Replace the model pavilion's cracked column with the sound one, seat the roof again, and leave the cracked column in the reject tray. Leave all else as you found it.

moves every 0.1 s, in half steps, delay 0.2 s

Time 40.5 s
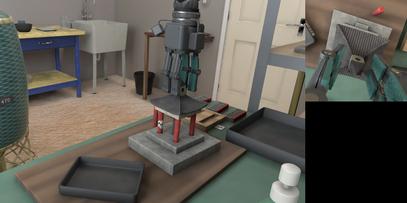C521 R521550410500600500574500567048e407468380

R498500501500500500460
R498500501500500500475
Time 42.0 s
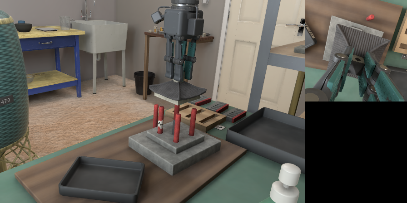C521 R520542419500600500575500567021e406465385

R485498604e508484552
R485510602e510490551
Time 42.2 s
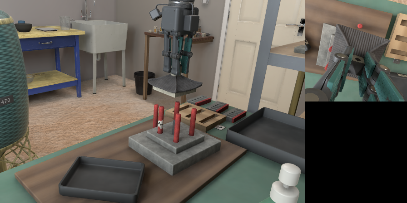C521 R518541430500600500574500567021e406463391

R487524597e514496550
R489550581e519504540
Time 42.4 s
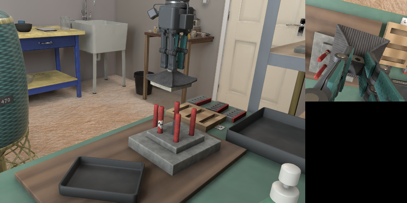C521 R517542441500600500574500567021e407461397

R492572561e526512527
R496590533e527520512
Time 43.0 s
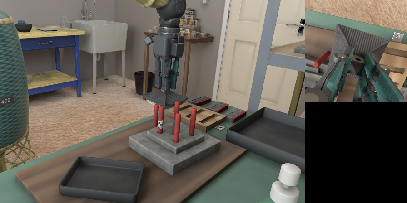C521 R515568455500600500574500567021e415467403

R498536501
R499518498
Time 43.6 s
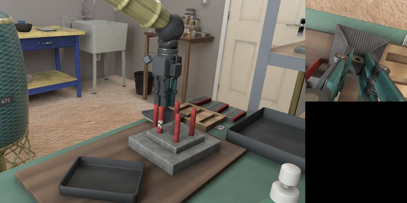C521 R515578455500600500574500567021e418470403

hold
hold
hold
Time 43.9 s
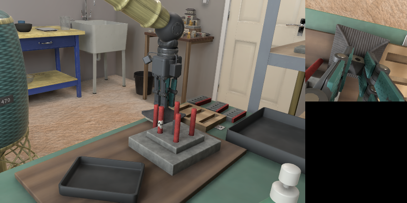C521 R515578455500600500574500567028e419470403

R498496501
R498488501
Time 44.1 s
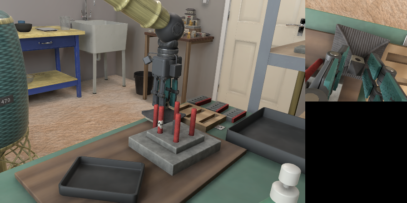C521 R515578455500600500574500567036e419470403

R500474500497500499500
R500454500491500492500
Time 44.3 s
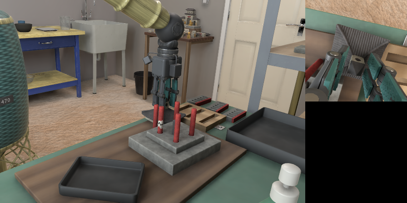C521 R515578455500600500574500567036e418469403

R497440497485500486500e460454534
R490428482477500480500e443440539
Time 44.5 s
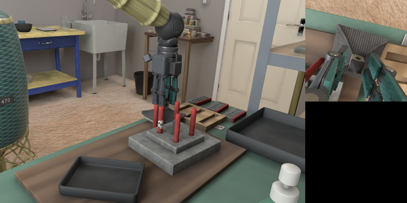C521 R515574455501600499574500567036e416466406

R486428463474500477500
R480444439473500475500
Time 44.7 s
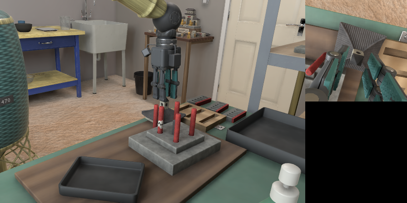C521 R514567454507599492574500567036e410460409

R475466424471502476500
R474486414471502476500e433450545
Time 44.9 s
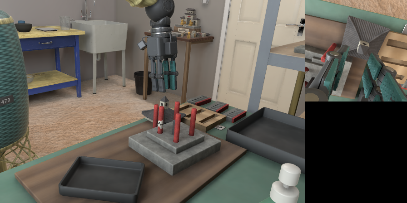C521 R513560449516597482574500567036e402453414

R474500414471500476500e441460551
R474510412471500476500e452468545
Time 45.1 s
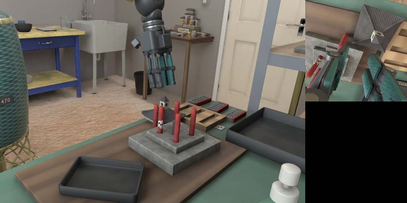C521 R510557440525593472575500566036e394447419

R476514413471500476500e468480523
R484522430474500479500e487492517
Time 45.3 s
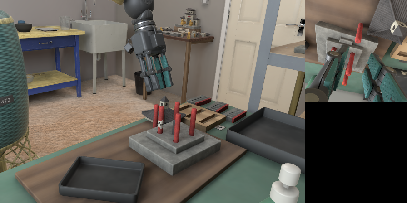C521 R507557431533587463575500567036e389444423

R492530448480500483500e503502522
R500526473488500489500e511506509
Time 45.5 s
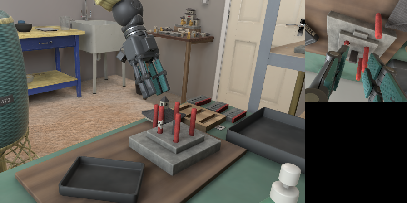C521 R505559422541579455575500567036e387443424

R503518491e516508491
Re511506488
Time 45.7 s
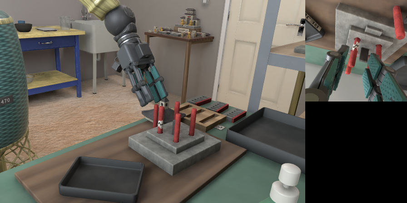C521 R504562417545574450575500567036e388443426

hold
hold
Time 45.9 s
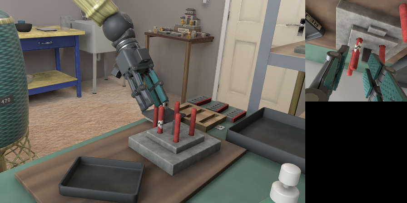C521 R505564417546573449575500567036e389444424

hold
R505514496e516510478
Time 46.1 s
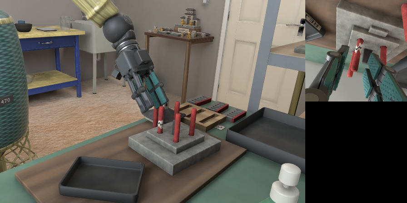C521 R505564416546573449575500567036e389444424

R511526490e528520457
R511532490e529520467
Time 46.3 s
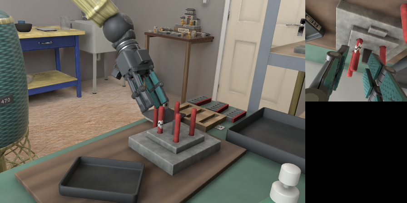C521 R505564417546573449575500567036e389444424

R506528494e522514491
R502518499e514508504
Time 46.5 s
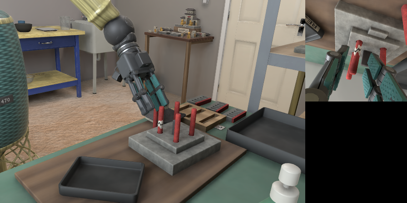C521 R506567415545573449575500567036e393447418

R501510502e508506506
Re503502503
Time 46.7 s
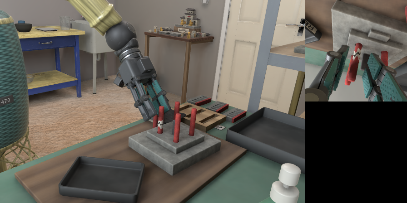C521 R507570415545573449575500567036e395448419

hold
R500500500500500500464
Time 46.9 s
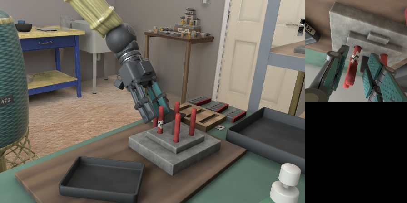C521 R507571415545573449575500567036e395448419

R500500500
hold
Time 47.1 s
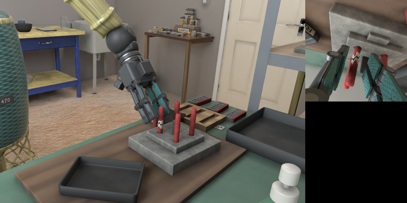C521 R507571415546573449575500567036e395448419

hold
hold
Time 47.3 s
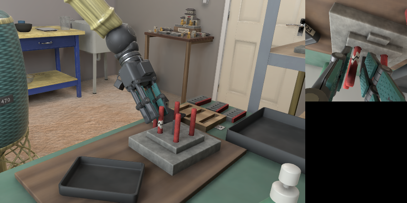C521 R507571415545573449575500567013e395448419

hold
R500492500
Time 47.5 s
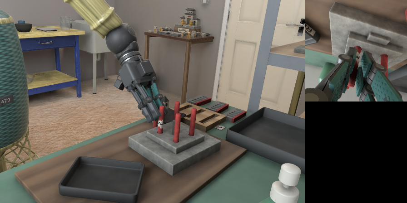C521 R507571415545573449575500567012e395448419

R500484500
R500476500
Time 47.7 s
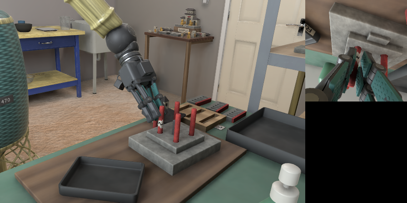C521 R507571415545573449575500567012e395448419

R500474500501500502500
R496474495507500508500e487498454
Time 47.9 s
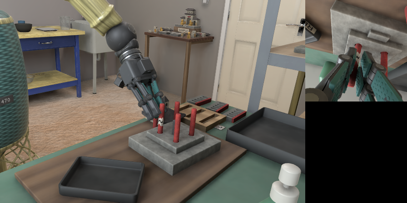C521 R507568415546573449575500567012e394447418

R494478489515500514500e486506418
R491484478523500518500e488516390
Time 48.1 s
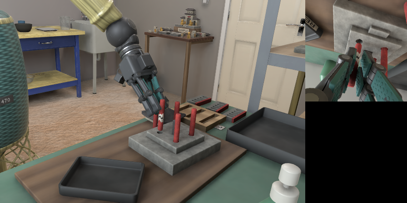C521 R507565415544575451575500567012e392446415

R488490470526500521500e488524380
R483496468527500525500e490532379
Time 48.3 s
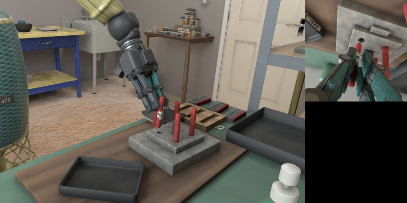C521 R506564414540580455575500567012e391447410

R479500462527500525500e492538385
R479504461526500523500e492542391
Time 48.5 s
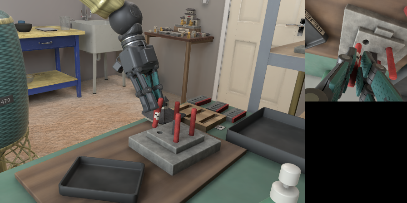C521 R504563409531588465575500566012e390451391

R478506457527500525500
R478508457527500525500
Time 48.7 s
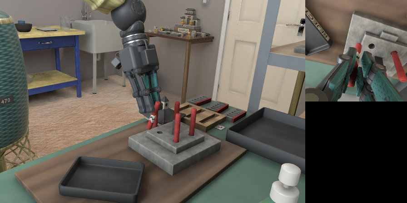C521 R501563405523594474575500566012e389455379

R478510459527500525500
R478510459526500523500
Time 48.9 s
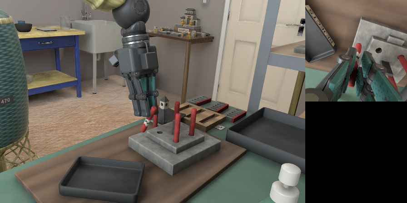C521 R499564400514598484575500567012e388461369

R478508459526500523500e497556425
R478510457527500525500e501558430
